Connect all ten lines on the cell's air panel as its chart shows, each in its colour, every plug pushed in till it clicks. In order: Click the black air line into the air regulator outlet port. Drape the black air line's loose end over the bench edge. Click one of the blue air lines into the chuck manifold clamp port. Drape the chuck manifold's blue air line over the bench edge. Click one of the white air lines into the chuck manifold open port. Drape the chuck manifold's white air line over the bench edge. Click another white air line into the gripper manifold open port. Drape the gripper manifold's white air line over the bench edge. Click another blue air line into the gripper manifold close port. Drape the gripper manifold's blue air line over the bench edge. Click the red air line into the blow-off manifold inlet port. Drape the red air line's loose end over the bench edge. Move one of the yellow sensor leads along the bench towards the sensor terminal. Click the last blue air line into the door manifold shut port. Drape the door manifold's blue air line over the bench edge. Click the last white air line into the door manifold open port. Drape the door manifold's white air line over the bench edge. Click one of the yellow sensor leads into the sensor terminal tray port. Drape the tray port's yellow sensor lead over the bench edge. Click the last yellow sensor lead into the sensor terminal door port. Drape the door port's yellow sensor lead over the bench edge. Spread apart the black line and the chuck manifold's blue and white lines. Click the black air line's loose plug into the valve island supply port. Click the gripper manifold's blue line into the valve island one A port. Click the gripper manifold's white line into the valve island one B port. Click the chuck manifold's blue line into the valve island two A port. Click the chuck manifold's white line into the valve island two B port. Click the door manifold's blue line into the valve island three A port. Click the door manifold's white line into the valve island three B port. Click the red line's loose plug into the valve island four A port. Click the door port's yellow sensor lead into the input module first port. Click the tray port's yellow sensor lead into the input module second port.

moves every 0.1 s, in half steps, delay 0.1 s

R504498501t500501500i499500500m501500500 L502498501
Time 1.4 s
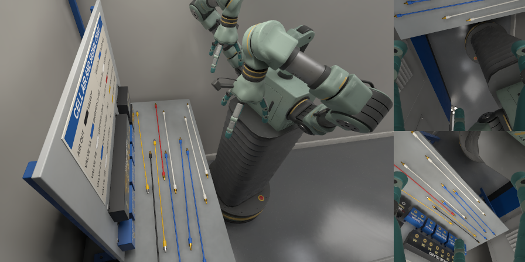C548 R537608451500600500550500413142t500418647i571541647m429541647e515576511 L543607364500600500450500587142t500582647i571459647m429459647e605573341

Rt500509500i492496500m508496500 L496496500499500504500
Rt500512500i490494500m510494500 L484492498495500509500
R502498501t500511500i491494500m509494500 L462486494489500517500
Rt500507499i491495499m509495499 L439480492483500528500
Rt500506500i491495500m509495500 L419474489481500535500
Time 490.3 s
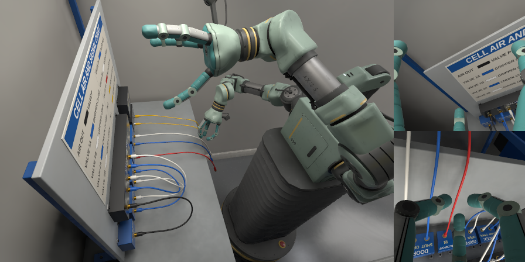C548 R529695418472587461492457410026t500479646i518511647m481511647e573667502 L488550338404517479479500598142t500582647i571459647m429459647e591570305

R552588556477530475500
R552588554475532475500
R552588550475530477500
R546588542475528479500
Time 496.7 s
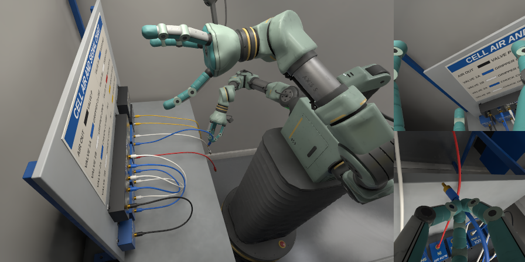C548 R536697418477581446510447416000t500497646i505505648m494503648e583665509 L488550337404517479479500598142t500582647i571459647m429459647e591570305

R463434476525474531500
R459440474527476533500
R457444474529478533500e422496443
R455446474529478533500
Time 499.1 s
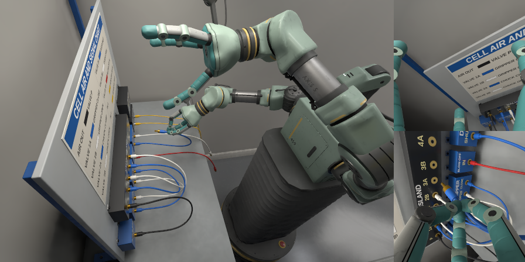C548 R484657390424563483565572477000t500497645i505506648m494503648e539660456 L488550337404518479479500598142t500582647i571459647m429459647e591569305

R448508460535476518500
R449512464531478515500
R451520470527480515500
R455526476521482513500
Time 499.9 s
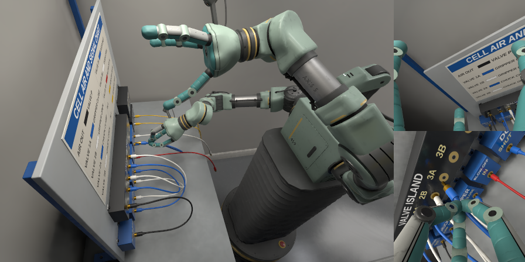C548 R467665381419557484556582511000t500498645i505506648m494503648e539663449 L488550337404517479479500598142t500582647i571459647m429459647e591569305

R494508496
hold
R502496500500500500500
hold
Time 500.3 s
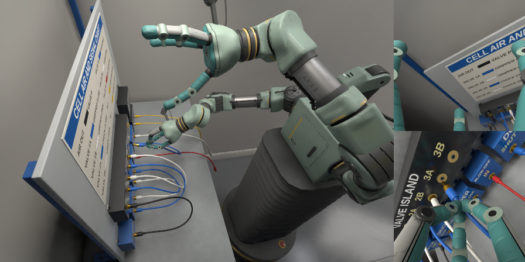C548 R466667381419556483554583511000t500498645i505506648m494503648e539664449 L488550337404517479479500598142t500582647i571459647m429459647e591569305

hold
hold
R496496500502498492500
R488494497503494484500
R482490497505492478500
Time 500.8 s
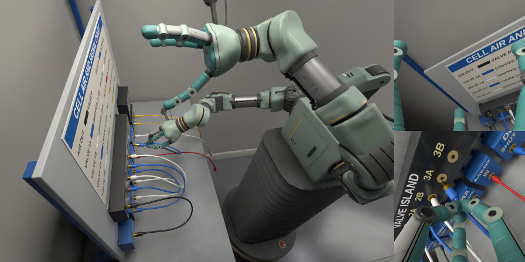C548 R465667381420558483556582512000t500498645i505506648m494503648e538662448 L488550337404517479479500598142t500582647i571459647m429459647e591569305

R482490497505492476500
R490492498
hold
R502496498500500498500
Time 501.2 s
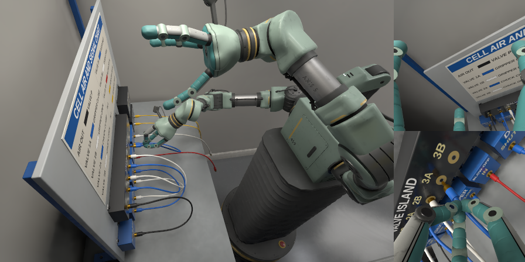C548 R462666380428567481565574517000t500498645i505506648m494504648e537657446 L488550337404518479479500598142t500582647i571459647m429459647e591569305

R504496500
hold
R504498500
hold
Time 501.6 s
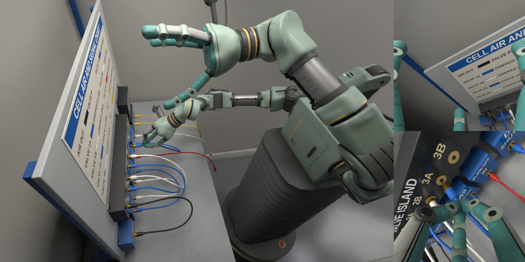C548 R463666380429568481566574516000t500498645i505506648m494504648e537657446 L488550337404517479479500598142t500582647i571459647m429459647e591569305

hold
R502498500
R500498500
R496498498
R492498498
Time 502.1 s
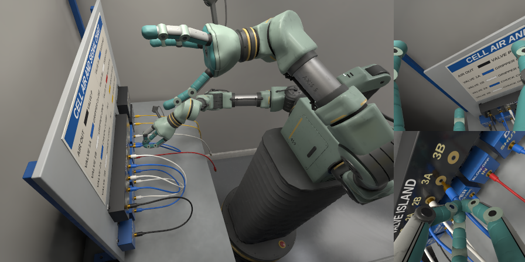C548 R462666380429568481566574516000t500498645i505506648m494504648e537657446 L488550337404517479479500598142t500582647i571459647m429459647e591569305

R490496496
R490496498
R494494496
R492496498
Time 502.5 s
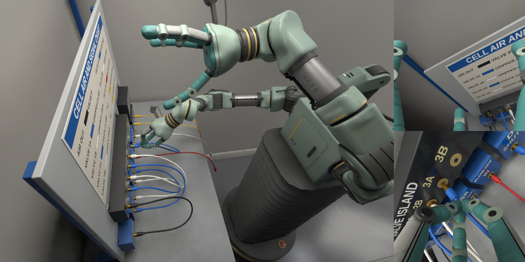C548 R460666380429568481566574517000t500498645i505506648m494504648e536657444 L488550337404517479479500598142t500582647i571459647m429459647e591569305

R492496498t500533471
R490496498
R488496497
hold
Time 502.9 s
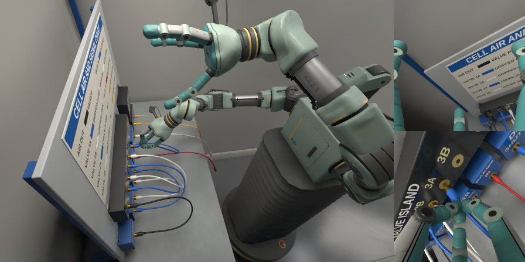C548 R459666380429568481566573517000t500498645i505506648m494504648e536656443 L489550337404517479479500598142t500582647i571459647m429459647e591569305

hold
hold
hold
R498496502t500529475i461474454m541476454
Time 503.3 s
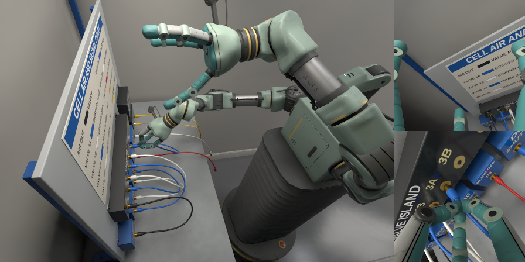C548 R459666379429568481566573517000t500498645i505506648m494504648e536656443 L489550337404517479479500598142t500582647i571459647m429459647e591569305

R500496502t500514489i476483477m525485477
R502496502t500493499i500496495m501499495
R504496500t500486502i510502499m491505499
R504498500500502508500i511503499m490506500
R504498500497502516500t500492502i509504500m492506501e506526504
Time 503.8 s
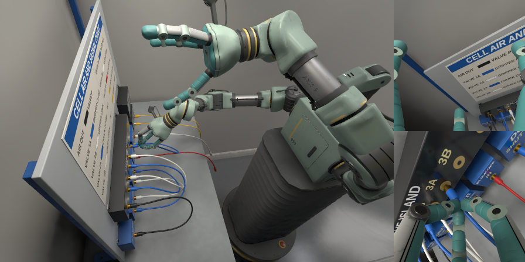C548 R459666380429568481566574517008t500488645i510506646m489506646e536656444 L488550337404518479479500598142t500582647i571459647m429459647e591569305

R504502500495502526500i504502500m497502500
R502504500493502534500i500500501
R502506500490502540500m501499500
R500506498490502542500
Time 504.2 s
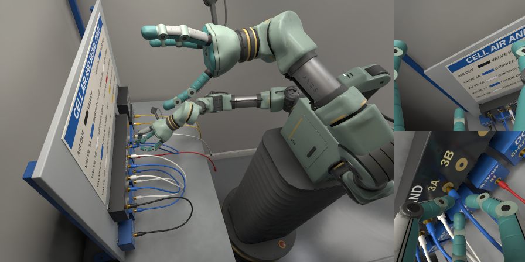C548 R458667380419555481554583513019t500483647i516509647m484509646e539664447 L488550337404517479479500598142t500582647i571459647m429459647e591569305

R500506498490504542500
R500506498490504542500
R500506498490504542500
R500506498492502540500
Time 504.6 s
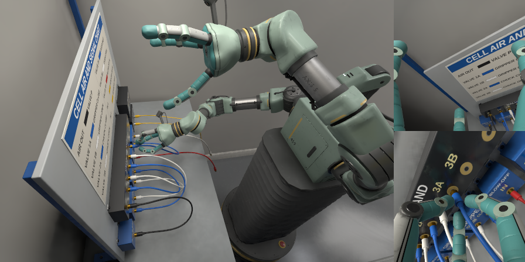C548 R457668379408533480532594507018t500483647i515508647m485508646e543673450 L488550337404517479479500598142t500582647i571459647m429459647e591569305

R500504498493502534500
R500502498495502528500
R502500500
hold
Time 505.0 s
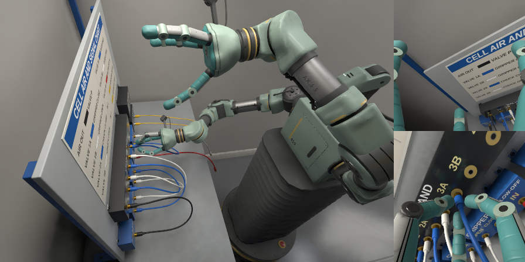C548 R457668379403514480513599503018t500483647i515508647m485508646e546679451 L488550337404517479479500598142t500582647i571459647m429459647e591569305

hold
Rt500504500i495498499m503499500
Rt500505500i495497499m504498500
Rt500505500i495497500m504498500
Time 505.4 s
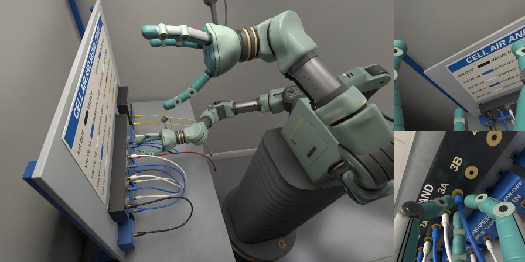C548 R457668379403512480512599503014t500485647i513508647m486508646e546680451 L488550337404517479479500598142t500582647i571459647m429459647e591569305

Rt500505500i496498500m504498500
Rt500505500i496498500m501500500
Rt500505500i495497500m499500500
Rt500505500i500500499
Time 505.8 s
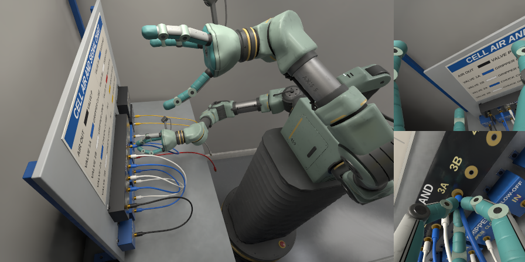C548 R457668379403512480512599503006t500492647i509505647m488507647e546680451 L488550337404517479479500598142t500582647i571459647m429459647e591569305

Rt500506497i491495495m509495496
Rt500520486i473484479m528484480
Rt500531475i461477461m540477462
R502496498t500529478i465480466m537480467
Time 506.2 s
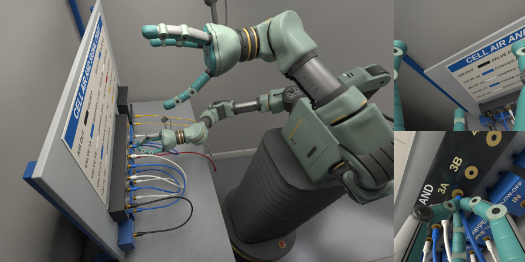C548 R457668379403512480512599503001t500494646i507503646m489506646e546680451 L488550337404517479479500598142t500582647i571459647m429459647e591569305

R500494496t500526481i468482470m534481471
R496492496t500526480i467482469m535481470
R492490496t500529477i464480463m538479465
R488492496t500532473i461478457m540478459
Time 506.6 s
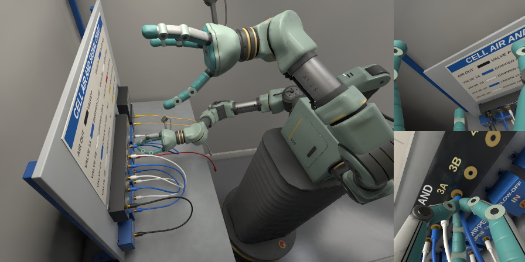C548 R457668380403512481512599503001t500495646i506503646m489506646e546679451 L489550338404517479479500598142t500582647i571459647m429459647e591569305

R486492495t500534471i460478453m542477455
R484494495
R482492495
R478492495
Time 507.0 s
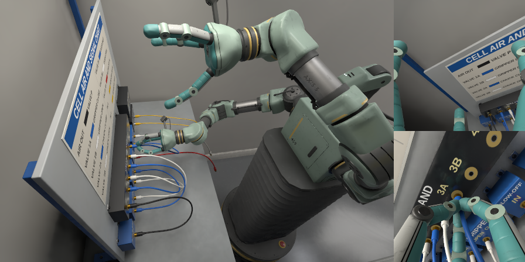C548 R456668380403513480513599503000t500495645i507503646m489506646e545679450 L489550338404517479479500598142t500582647i571459647m429459647e591570305

R476492493m542476456
R478494493
R480494495
hold
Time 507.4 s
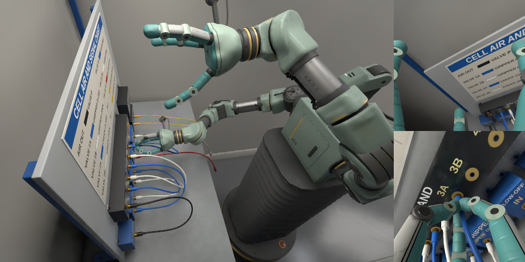C548 R455668379403513480513599503000t500496645i507503646m489506646e545678450 L489550338404517479479500598142t500582647i571459647m429459647e591570305

hold
hold
R488496497
R494498500t500532472i460478454
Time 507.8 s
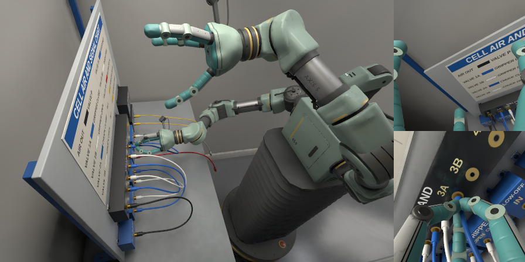C548 R455668379403513480513599503000t500496645i507503646m489506646e545678450 L489550338404517479479500598142t500582647i571459647m429459647e590570305

R498498500t500523481i468482469m534481470
Rt500503495i489495491m514493491
R500498498t500488501i507506500m497503500
Rt500486502i510509501m494505501
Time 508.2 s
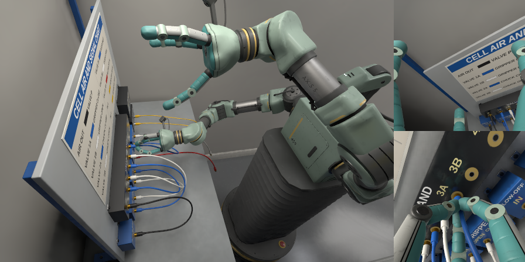C548 R455668379403513480512599503002t500493644i508502645m489505645e545679450 L488550337404518479479500598142t500582647i571459647m429459647e591570305

R502496500t500486503i511510502m493506502
Rt500494501i506505501
Rt500499500i502501501m499501501
Rt500502500i499499500
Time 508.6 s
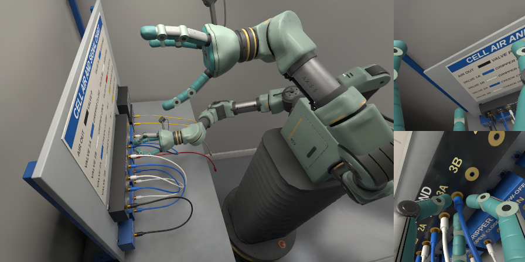C548 R454668379403512480512599503025t500479647i517511646m483510647e545679450 L488550337404518479479500598142t500582647i571459647m429459647e591569305

R504496500
Rt500499500i501500500m499501500
R506492500
R510486500
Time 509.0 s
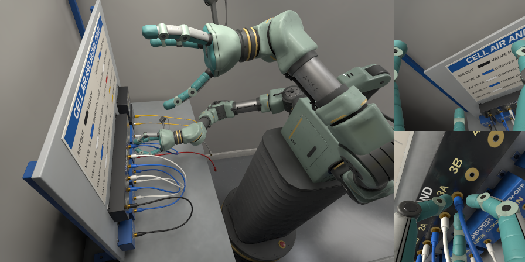C548 R455668379403512480512599503025t500479647i518510647m482510647e545679450 L488550337404517479479500598142t500582647i571459647m429459647e591569305

R516472503
R522460503498500500500
R532448505494498496500
R538446508490498490500
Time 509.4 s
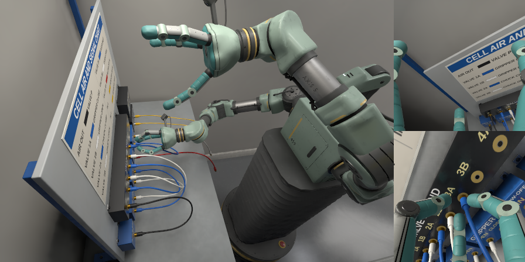C548 R458663380403512480512599502026t500479647i518510647m482511647e545678452 L488550337404517479479500598142t500582647i571459647m429459647e591569305

R544446512483498481500
R547450514477498475500
R549454516473498471500
R551456516471498469500
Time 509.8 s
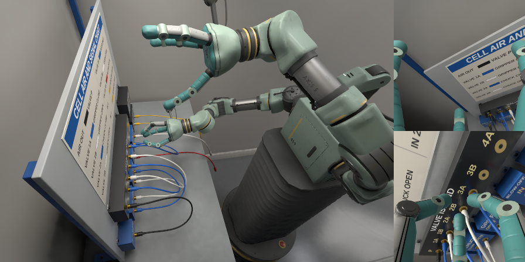C548 R466655382405522476525596490026t500479647i518510647m482511647e544675454 L488550337404517479479500598142t500582647i571459647m429459647e591569305

R551458518469498467500
R551460518469498465500
R551468522471502467500
R551480526471506467500
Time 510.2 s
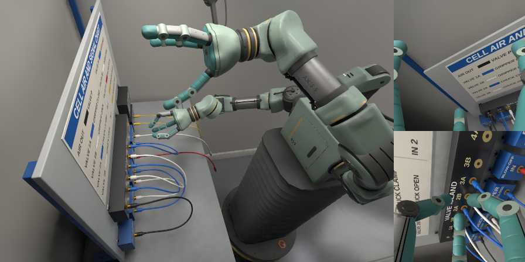C548 R474649385412536470544586473026t500479647i518510647m482511647e543672455 L488550337404517479479500598142t500582647i571459647m429459647e591569305

R551492532473514467500
R549502536475518467500e500496504
R548510538477522467500
R550516540477524467500
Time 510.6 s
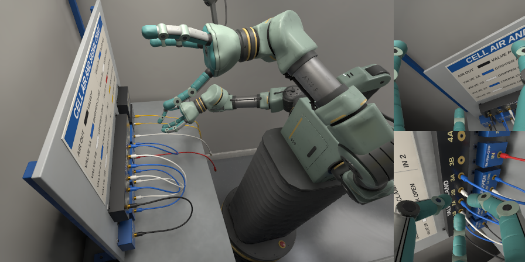C548 R483649392417548471556570456026t500479647i518510647m482511647e543670456 L488550337404517479479500598142t500582647i571459647m429459647e591569305

R550518542477526467500
R550518542477528467500
R548518542477526465500
R548518544477526465500
